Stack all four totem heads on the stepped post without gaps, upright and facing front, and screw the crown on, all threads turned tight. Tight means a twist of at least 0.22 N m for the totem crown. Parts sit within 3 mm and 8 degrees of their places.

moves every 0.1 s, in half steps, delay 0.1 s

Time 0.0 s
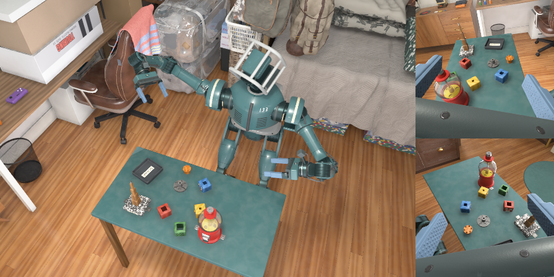C549 R437775549546549426427474437110e443793641 L563793465409529530539537584110e641831492

hold
B501500504
B503499515
B507498530
B510498544
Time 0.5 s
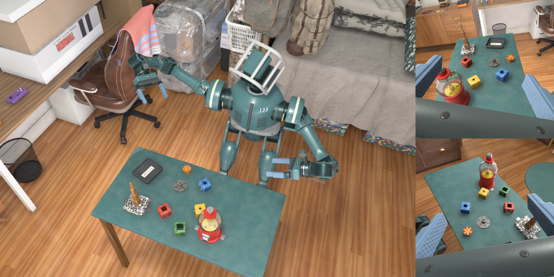C549 R438775545548549427428474435110e442793639 L566793465408529527537537585110e643831493

B513498556
B515497566
B517497573
B518497576
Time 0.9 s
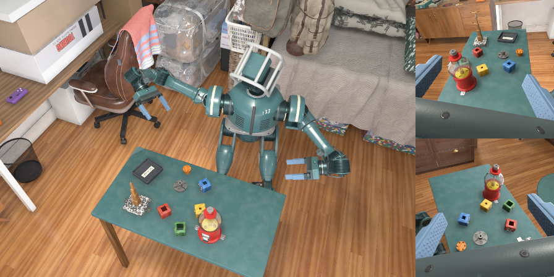C549 R445775520559549436440474424110e434793615 L585793462405529511522537590110e655831501

B518497576
B517497572
B515497565
B512497556
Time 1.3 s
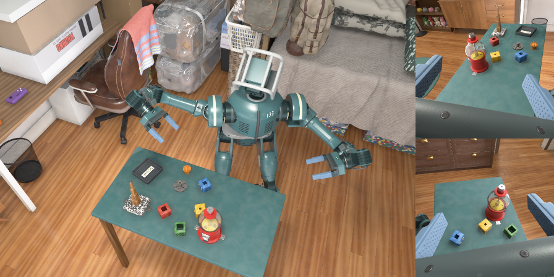C549 R460775489572549450458474413110e429793580 L609793462405529491502537593110e669831516

B509498544
B507499529
B503500513
hold
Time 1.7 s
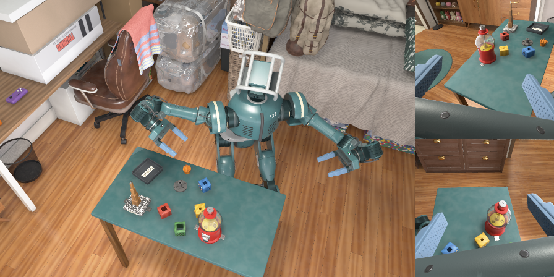C549 R471775475577549459468474409110e430793558 L622793465406529480492537592110e676831527

hold
hold
hold
hold
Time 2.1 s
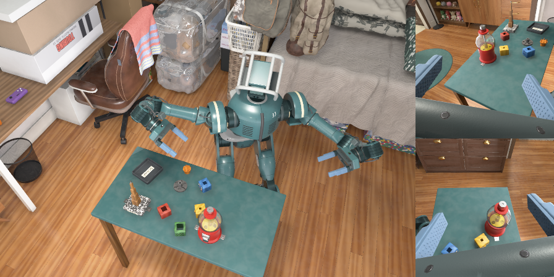C549 R471775475577549459468474409110e430793558 L622793465406529480492537592110e676831528

hold
R497504506501504501500
R491512514504510501500
R476532535507520504500
R463554554511526506468
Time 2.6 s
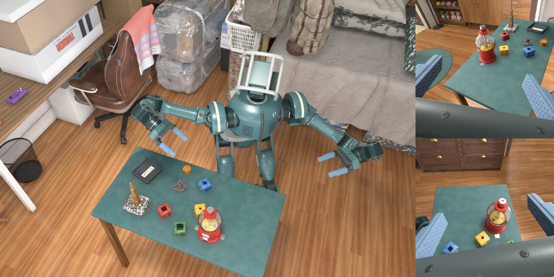C549 R470777477574550456464475410110e430793560 L622793465406529480492537592110e676831528

R452572559516530507500
R450584549518532507500e533500602
R450596529518532507500e533496582
R453602510517532509500
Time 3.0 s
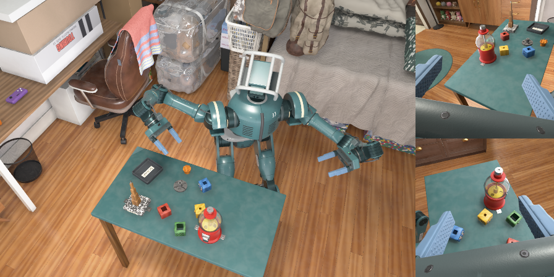C549 R460792487561559447446482418084e434794581 L622793465406529480492537592110e676831528

R459602484516532507500
R466602466517532506500
R475600452517532506500
R483596443517532506500
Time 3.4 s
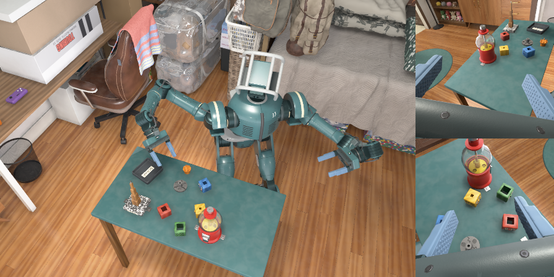C549 R452813484546568442429488430078e438793589 L622793465406529480492537592110e676831528

R495594438516532504500
R502590434517534503500
R510586434517534503500
R519582434518534504500
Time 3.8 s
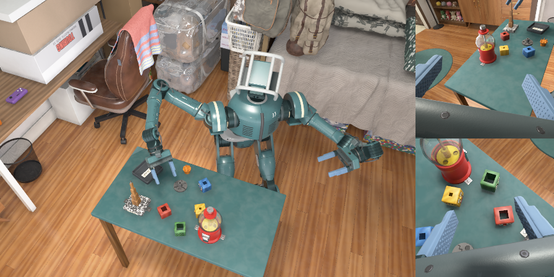C549 R451833471530576442415493447078e437786580 L622793465406529480492537592110e676831528

R527580434518532502500
R534578435518532502500e498470387
R537574438518532502500
R540572441518530502500
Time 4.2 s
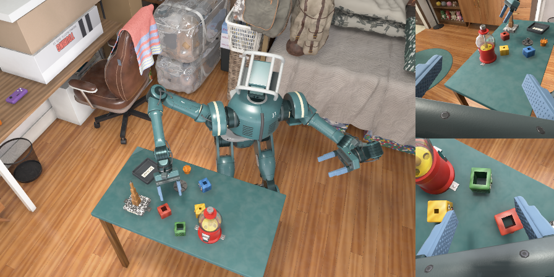C549 R457849458515584448405497468078e436777560 L622793465406529480492537592110e676831528

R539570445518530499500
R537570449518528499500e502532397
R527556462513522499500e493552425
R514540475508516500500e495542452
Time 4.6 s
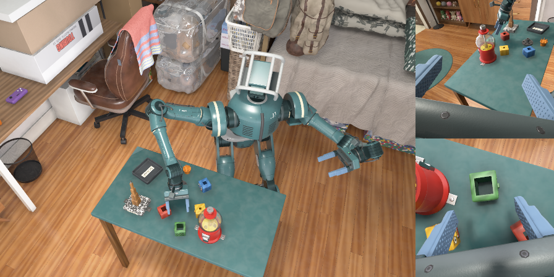C549 R464864448505590457401499487078e438778536 L622793465406529480492537592110e676831528

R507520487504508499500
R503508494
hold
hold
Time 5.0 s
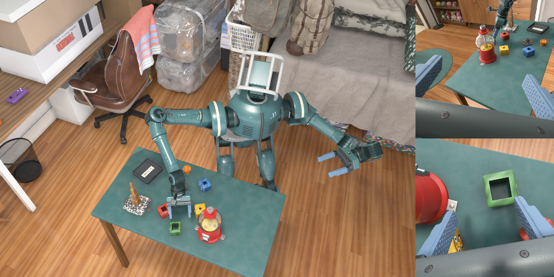C549 R465868445503591460400500493078e437784529 L622793465406529480492537592110e676831528

hold
R499500499
R486500497
R469500494500502500500
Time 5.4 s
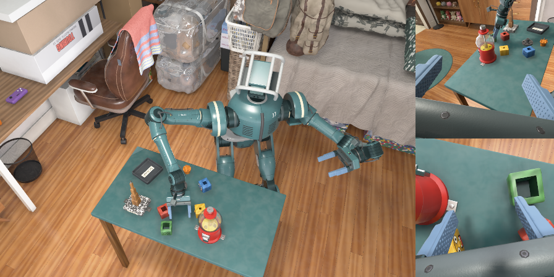C549 R465868445503591459400500493078e437784530 L622793465406529480492537592110e676831528

R446502491
R432508485499504501500
R441528480499504501500
R458548477500504500500
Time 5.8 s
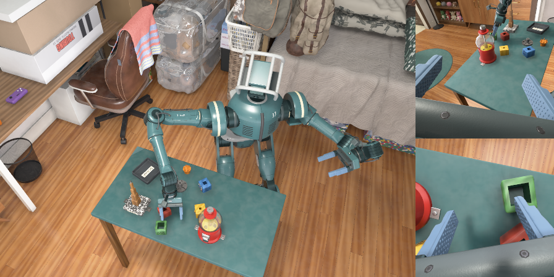C549 R454869443502591459400500495078e435788532 L622793465406529480492537592110e676831528

R479558479500504500500
R494554480
R504548484
R503542486500500500490
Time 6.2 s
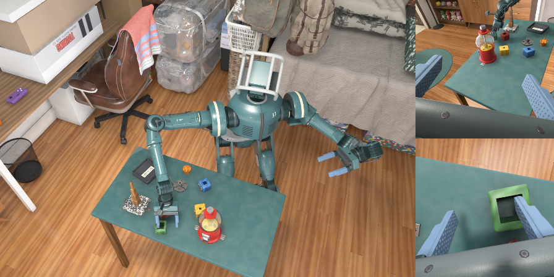C549 R450880439501591459400500497078e435794527 L622793465406529480492537592110e676831528

R501534490
R500526492
R500514494
hold
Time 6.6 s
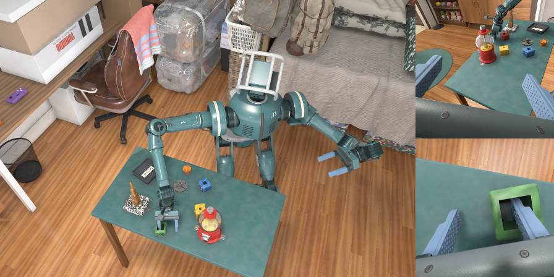C549 R450886437501591459400499497068e437795521 L622793466406529480492537592110e676831528

R501506499499498499477
hold
hold
R500500500
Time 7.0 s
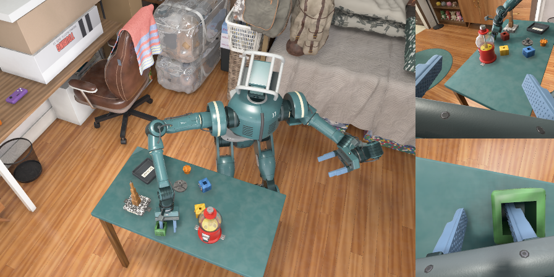C549 R450887437501591459400500496046e437796520 L622793465406529480492537592110e676831528

hold
hold
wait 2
R500500500500502500540
R500500500500502500540
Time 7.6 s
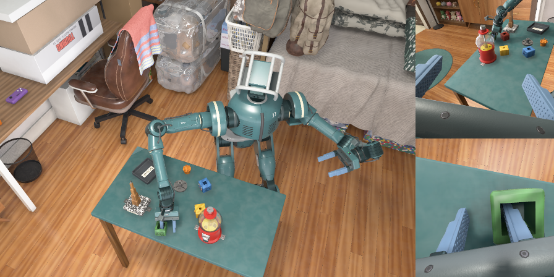C549 R450887437501591459400500496045e437796521 L622793465406529480492537592110e676831528

R500500500500500500540
hold
hold
hold
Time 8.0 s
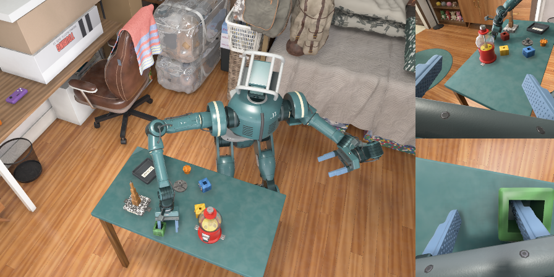C549 R450887437501591459400500497073e437795520 L622793465406529480492537592110e676831528

hold
hold
R499496501
R499486504
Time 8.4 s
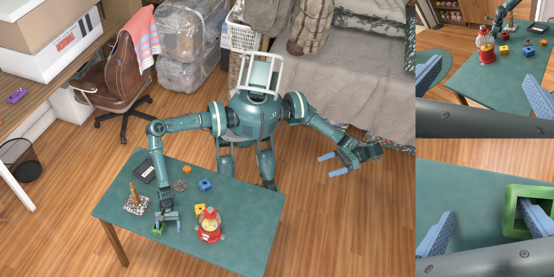C549 R450887437501591459400500497086e437795520 L622793465406529480492537592110e676831528

R499470510
R498454516
R498446516
R497446517
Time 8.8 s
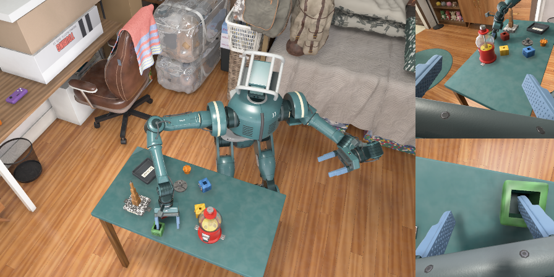C549 R450880439502591459400500497086e435795525 L622793465406529480492537592110e676831528

R498452516
R499462513
R497478508
R499492504
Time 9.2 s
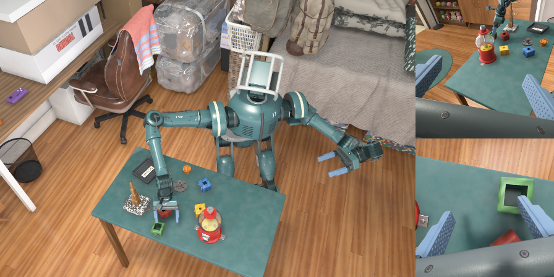C549 R450871441502591459400500496086e433793532 L622793465406529480492537592110e676831528

hold
hold
R484494498500504500500
R467492498500512500500
R455496497501522501500
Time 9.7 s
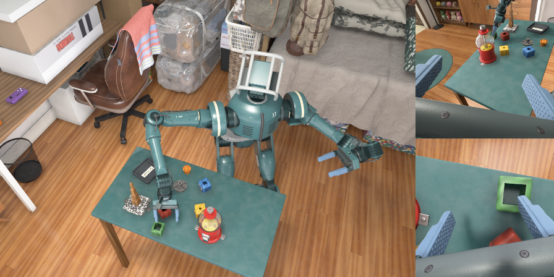C549 R449870442501591459400500497086e433792533 L622793465406529480492537592110e676831528

R451506495501530501500
R460520491500534500500
R475534489500532500500
R489548486500520500500
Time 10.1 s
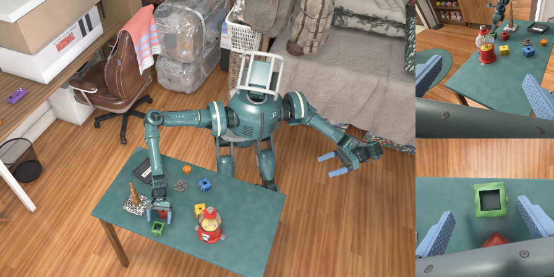C549 R440871441493591460401500517086e434792531 L622793465406529480492537592110e676831528

R496554484500508500500
R496552484
R497544486499500501482
R499536487
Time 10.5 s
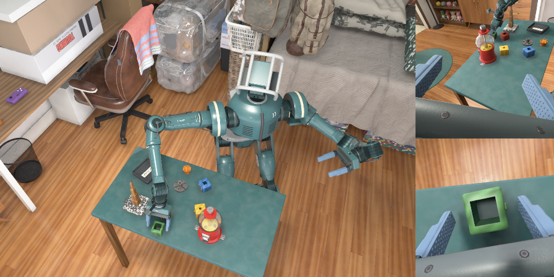C549 R437881438489592461403500526086e436795524 L622793465406529480492537592110e676831528

R500528492
R500514494
hold
hold
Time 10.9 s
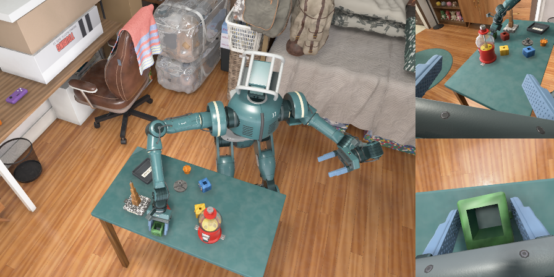C549 R437887436489591461403499526068e437796520 L622793465406529480492537592110e676831528

R500500500500500500477
hold
hold
hold
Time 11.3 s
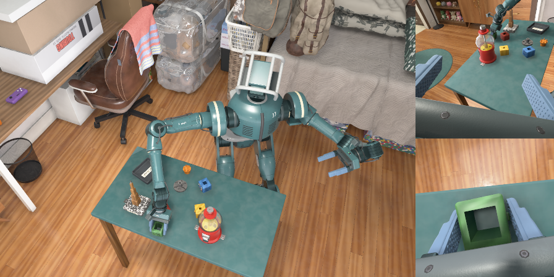C549 R437887436489591461403499526056e438796520 L622793465406529480492537592110e676831528

hold
hold
R500488500
R500472500
R499444501
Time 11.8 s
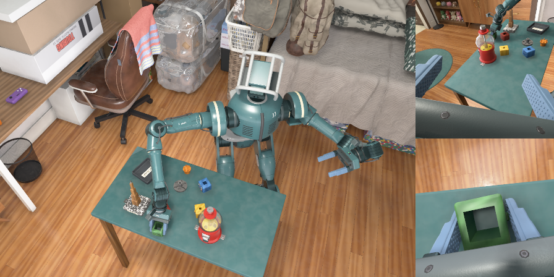C549 R437886436489591461403499526056e437795520 L622793465406529480492537592110e676831528

R499424501
R500408503
R499404501
R500402500
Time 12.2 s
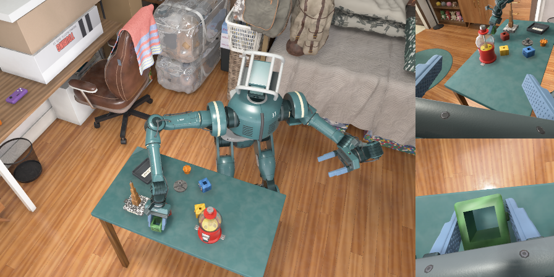C549 R437872436489591461403499526056e435792526 L622793465406529480492537592110e676831528

R500402500
R501406501
R500412500
R500434500
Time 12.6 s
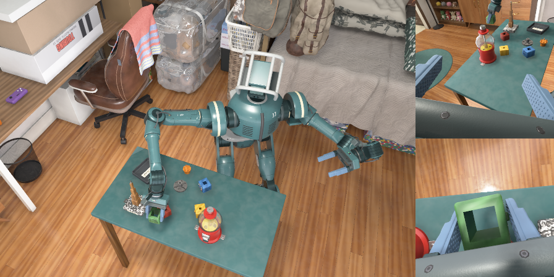C549 R437852436489591461403499526056e436786531 L622793465406529480492537592110e676831528

R500458500
R500482500
R501494499
hold
